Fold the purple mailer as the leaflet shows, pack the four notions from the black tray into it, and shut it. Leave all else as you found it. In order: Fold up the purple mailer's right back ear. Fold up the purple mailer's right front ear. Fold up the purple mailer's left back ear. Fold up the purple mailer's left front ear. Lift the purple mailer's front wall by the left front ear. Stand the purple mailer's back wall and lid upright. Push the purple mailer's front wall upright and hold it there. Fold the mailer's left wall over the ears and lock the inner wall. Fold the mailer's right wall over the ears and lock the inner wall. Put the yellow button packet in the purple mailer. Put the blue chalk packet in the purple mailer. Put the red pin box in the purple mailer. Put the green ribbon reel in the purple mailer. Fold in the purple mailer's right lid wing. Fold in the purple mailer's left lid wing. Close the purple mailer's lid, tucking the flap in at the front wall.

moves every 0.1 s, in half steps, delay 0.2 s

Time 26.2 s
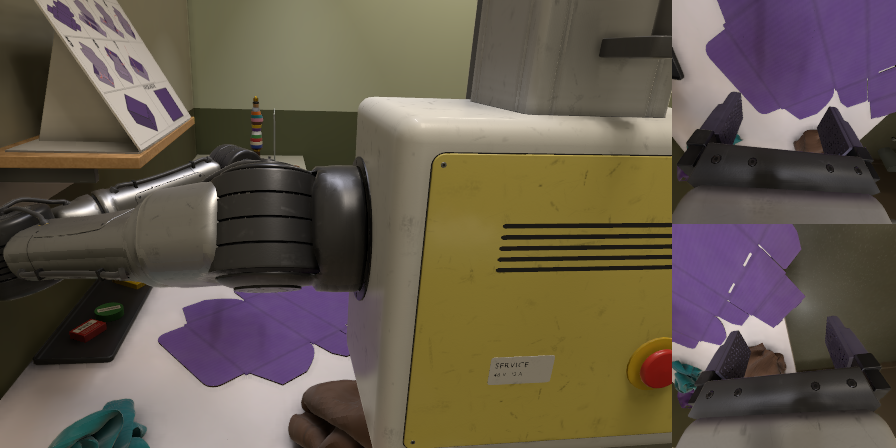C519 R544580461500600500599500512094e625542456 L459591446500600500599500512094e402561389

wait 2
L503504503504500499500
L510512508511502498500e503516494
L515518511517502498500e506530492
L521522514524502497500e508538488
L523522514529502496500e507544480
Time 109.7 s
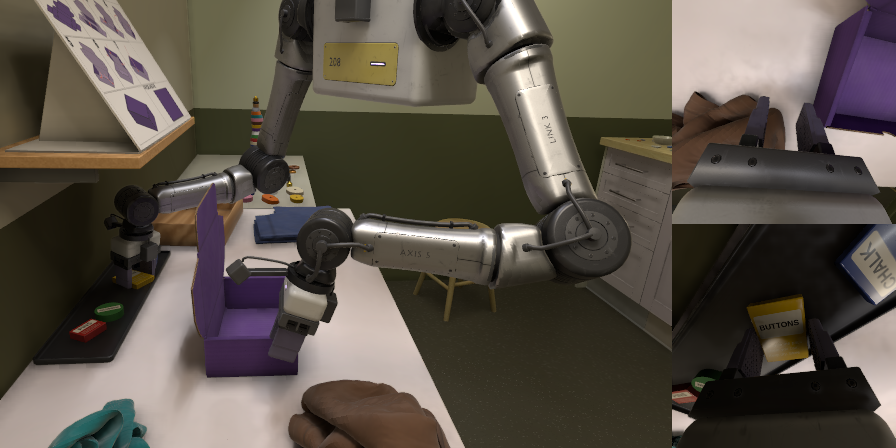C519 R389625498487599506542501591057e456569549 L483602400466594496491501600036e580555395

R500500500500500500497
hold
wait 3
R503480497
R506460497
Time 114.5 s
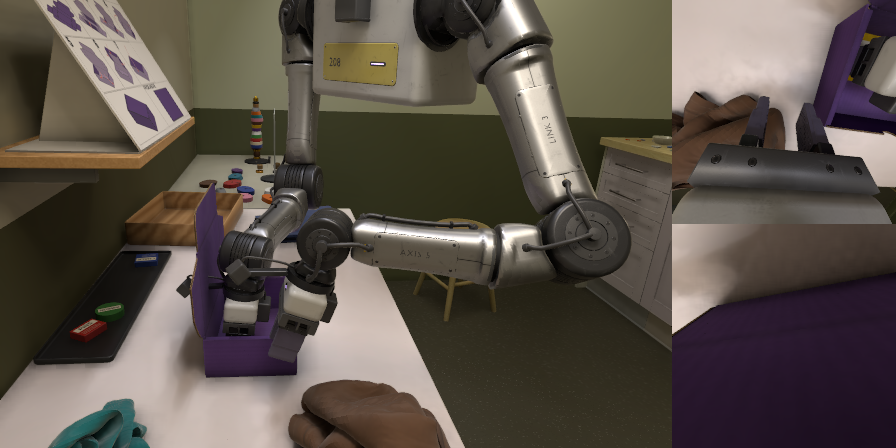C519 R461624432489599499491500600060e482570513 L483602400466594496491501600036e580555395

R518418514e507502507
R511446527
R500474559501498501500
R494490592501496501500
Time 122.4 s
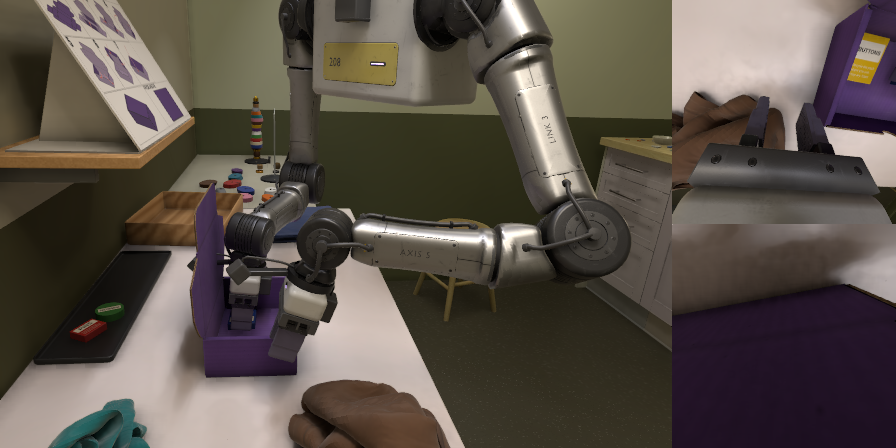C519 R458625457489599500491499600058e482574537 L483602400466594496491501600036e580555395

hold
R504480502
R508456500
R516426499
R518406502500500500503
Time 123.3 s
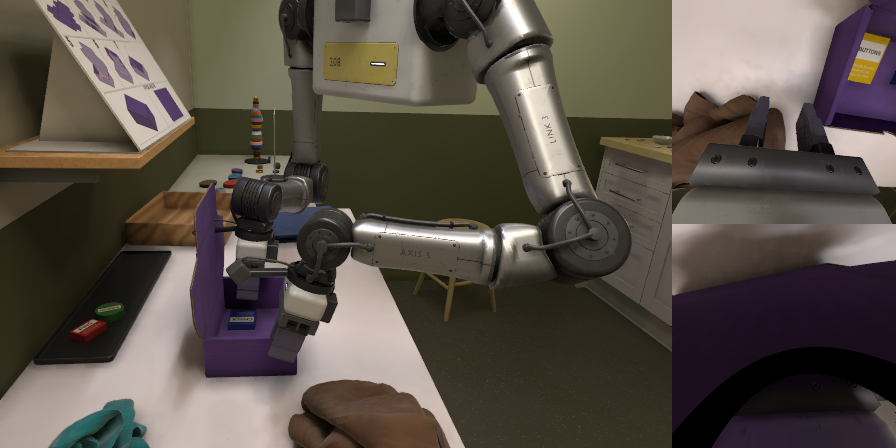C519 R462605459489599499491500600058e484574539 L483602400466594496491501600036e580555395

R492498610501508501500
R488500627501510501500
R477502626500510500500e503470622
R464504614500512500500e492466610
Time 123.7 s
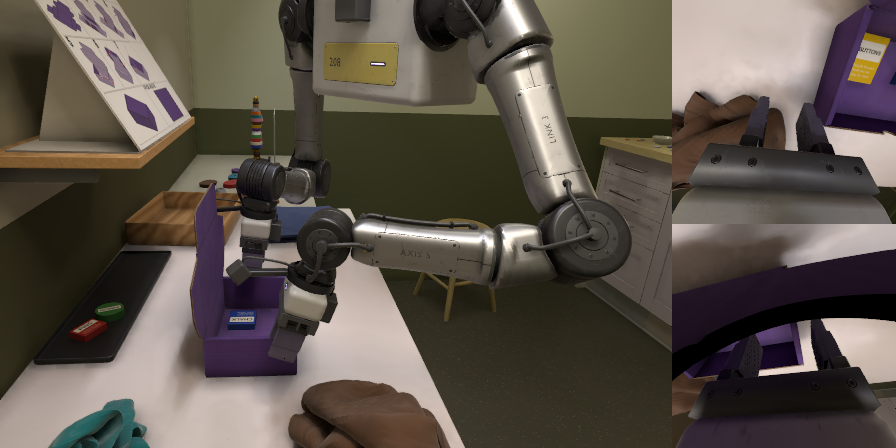C519 R461602474489599499495500600061e486573552 L483602400466594496491501600036e580555395

R441506592501512501500
R422510569501510501500
R399514541501510501500
R380518520501510501500
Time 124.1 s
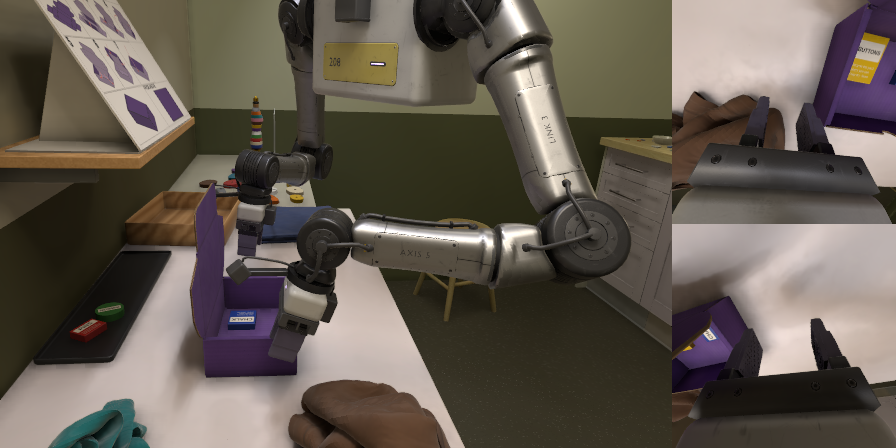C519 R451603500488599500505500600061e483565578 L483602401466594496491501600036e580555395

R368520504499510501500
R366520495499510501500e424504467
R373518483501512501500e421506453
R380516466501512501500
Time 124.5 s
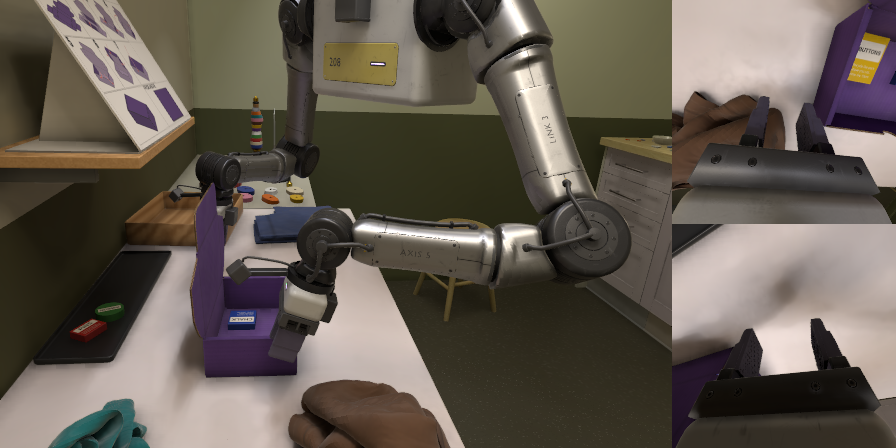C519 R425607504488599501512500599061e469565574 L483602400466594496491501600036e580555395

R398516442499512501500
R417514418499510501500
R443512393501510501500
R460508376501510501500
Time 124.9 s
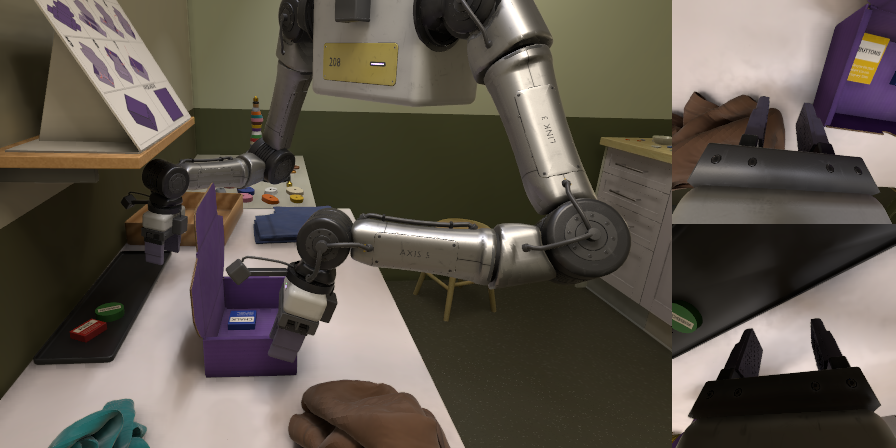C519 R403611497487599502520500598061e457567562 L483602401466594496491501600036e580555395

R474506367500510503500
R478506366500510503500
R479506370499510501500
R480504377499508501500
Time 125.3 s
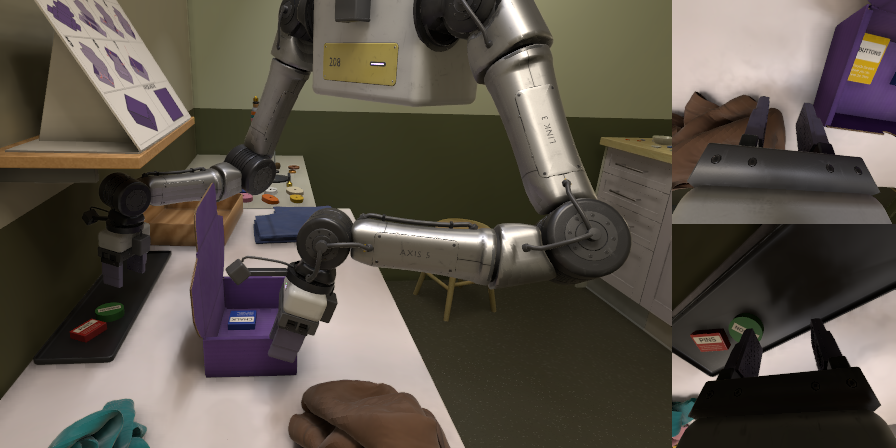C519 R392613469487599504528500596061e447566529 L483602400466594496491501600036e580555395

R486502407499506501500
R491502443500504500500
R497502476
R499500490
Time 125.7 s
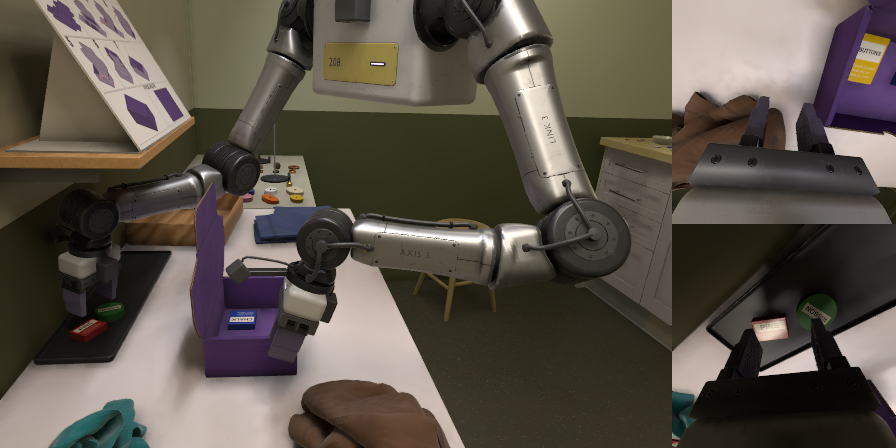C519 R388614446487599504534500594061e442559509 L483602400466594496491501600036e580555395

R500500497
hold
hold
hold
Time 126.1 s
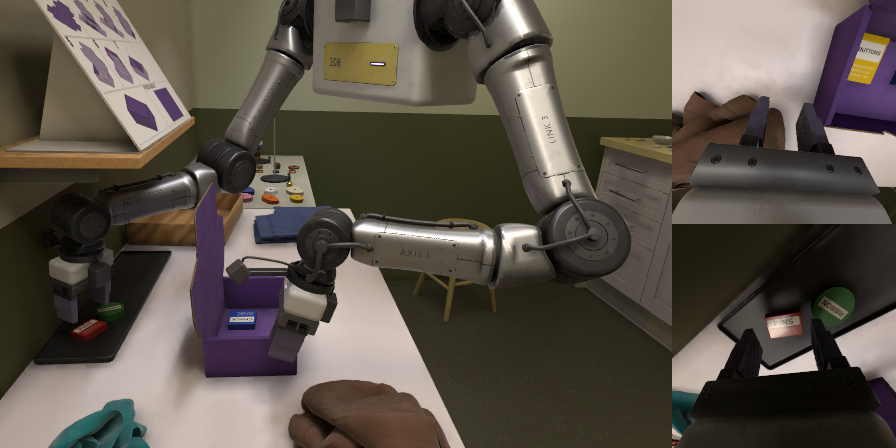C519 R388614444487599505534500594061e442558507 L483602400466594496491501600036e580555395

R499516501500502500497
R497532500500502500496
R499536499
R499530499
R500526500
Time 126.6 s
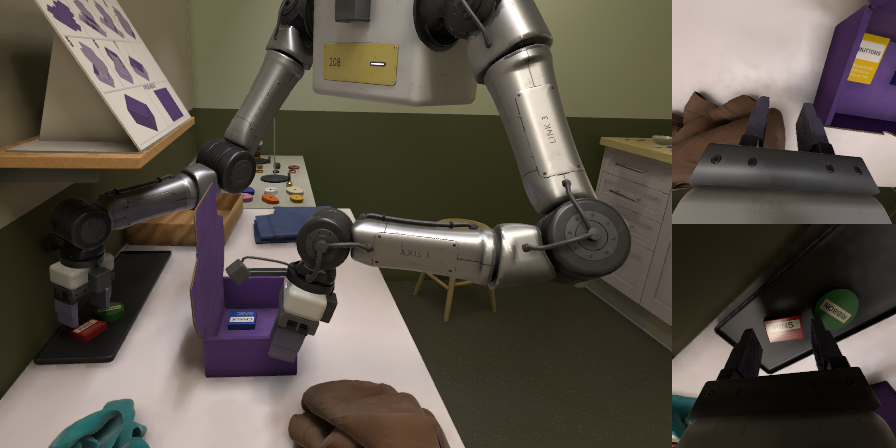C519 R387618444487599505535500594058e442558506 L483602400466594496491501600036e580555395

R500522500
R500516500
R499512499
hold
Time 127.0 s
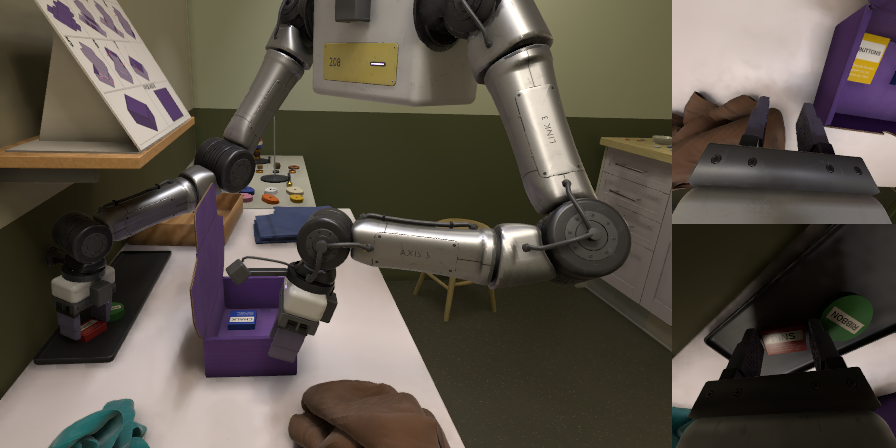C519 R387624444487599505535500594057e442557504 L483602400466594496491501600036e580555395

R500502500
hold
R501500501500500500497
hold
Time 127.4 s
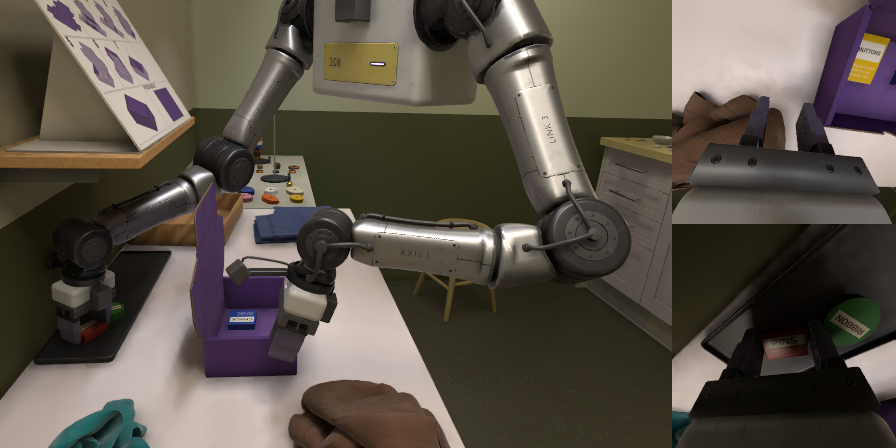C519 R387625444487599505535500594057e441557504 L483602400466594496491501600036e580555395

hold
hold
hold
R500500500500500500497
hold
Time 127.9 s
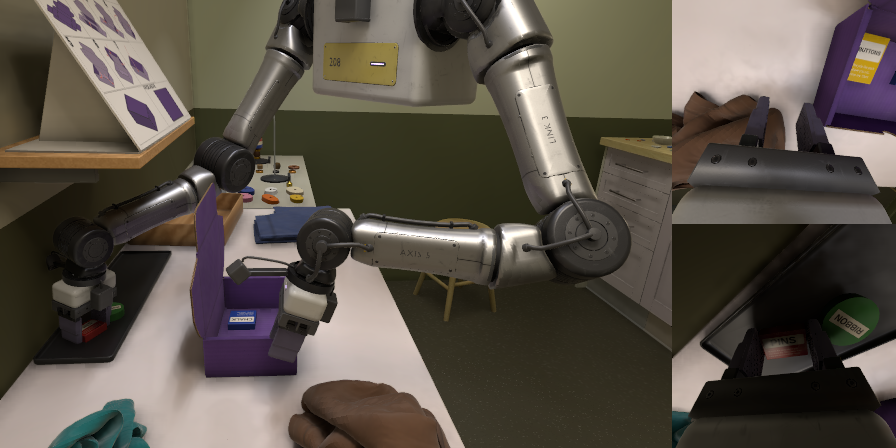C519 R387625444487599505535500594054e442557504 L483602400466594496491501600036e580555395

R500500500500500500497
hold
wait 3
R501478499
R503458500e499508520
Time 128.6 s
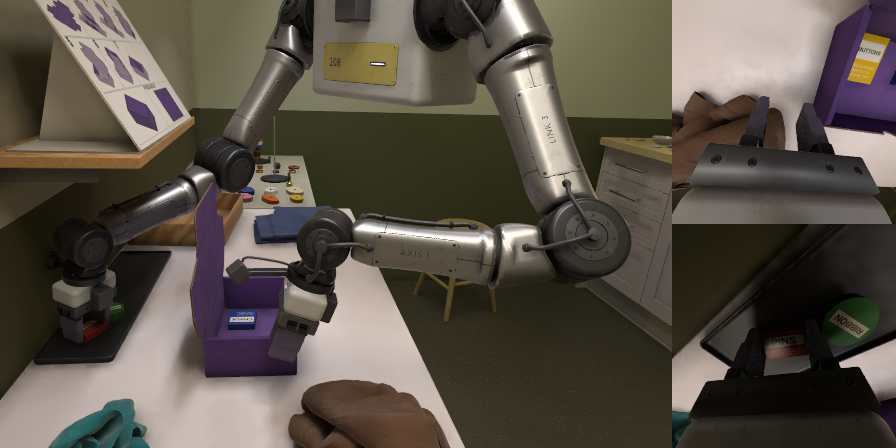C519 R387625444487599505535500594050e442557504 L483602400466594496491501600036e580555395

R504452513e501512534
R508456533500498500500
R514470566500496500500
R520486596500494500500
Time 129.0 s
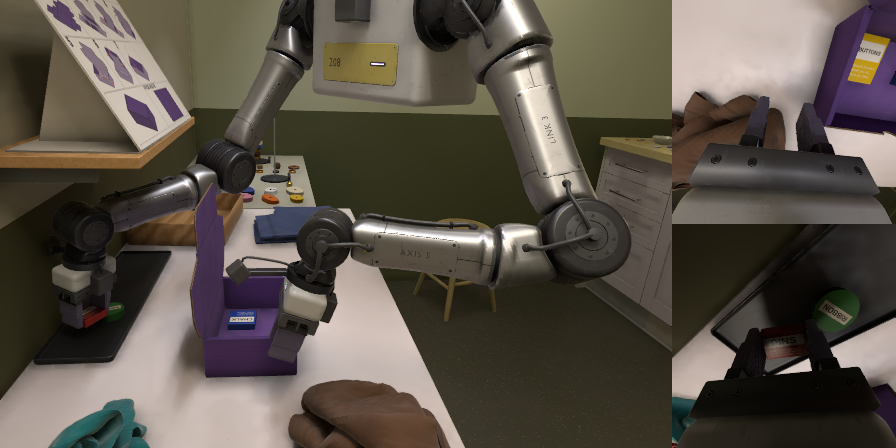C519 R388615447486599504534501594050e442560511 L483602400466594496491501600036e580555395

R521494621500492500500
R522494634500490500500
R526494639501490499500
R532494636501490499500
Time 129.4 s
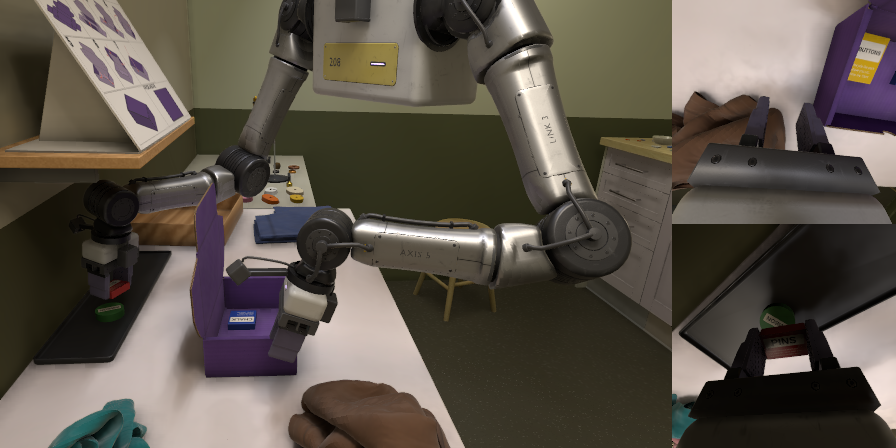C519 R392613467486599503530501595050e447566527 L483602400466594496491501600036e580555395

R547492622500490500500e541496628
R566490605501490501500e550490620
R591486579503490500500e561490599
R611484553501490499500e571490581
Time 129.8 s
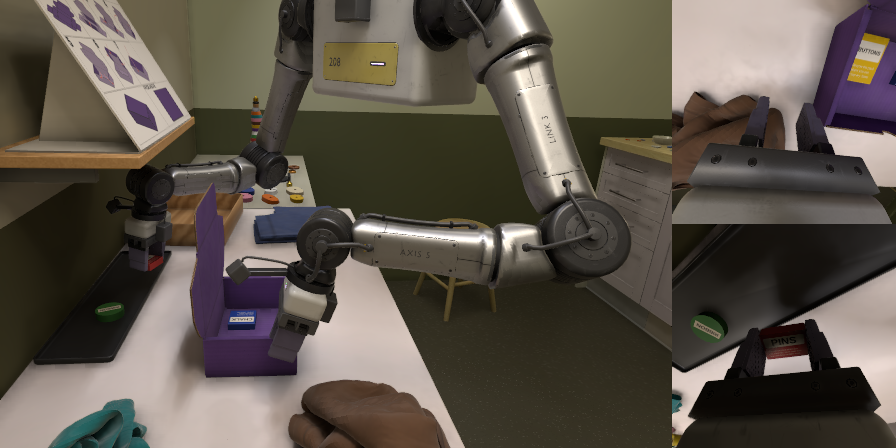C519 R403611497485599502521501598050e458567562 L483602401466594496491501600036e580555395

R628482527500492500500e577492560
R637482511500492500500
R639482498501490499500
R634482486501490499500
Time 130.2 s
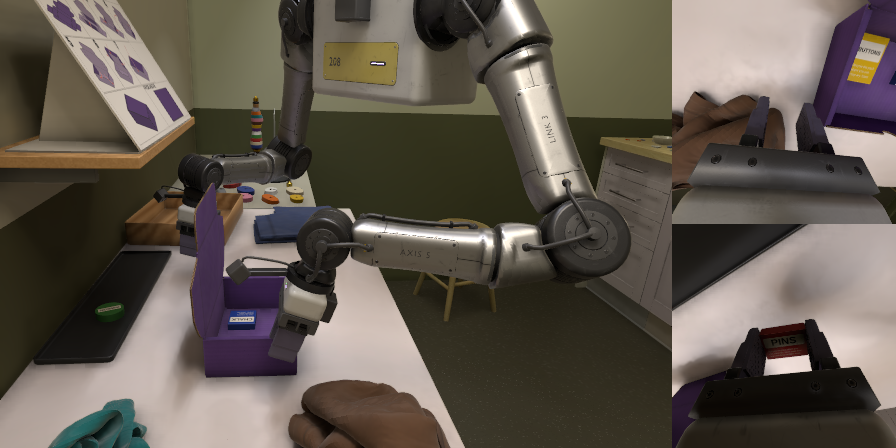C519 R430606504485599502514501599050e474565576 L483602400466594496491501600036e580555395

R619484464500490500500
R603488441499490499500
R581492410500490497500e527528426
R560496385500490500500e513534396
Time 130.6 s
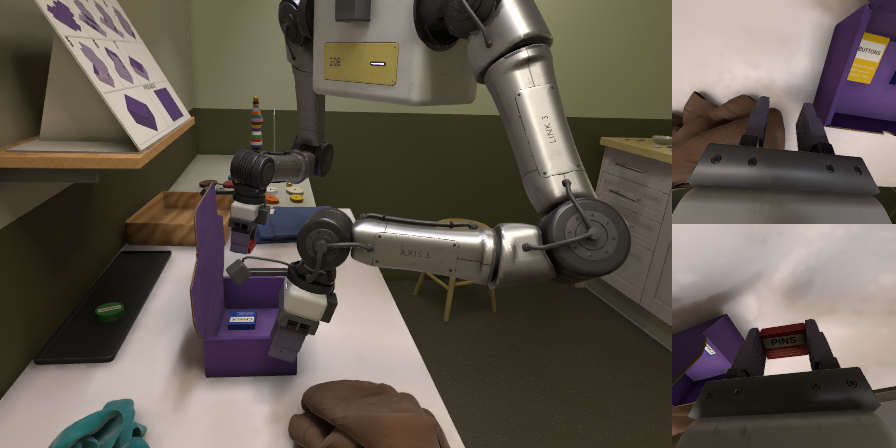C519 R456603497485599501507500600050e488566574 L483602401466594496491501600036e580555395

R541498370500492500500e506532379
R534500366500492500500
R529500363500490500500
R529500363499490499500
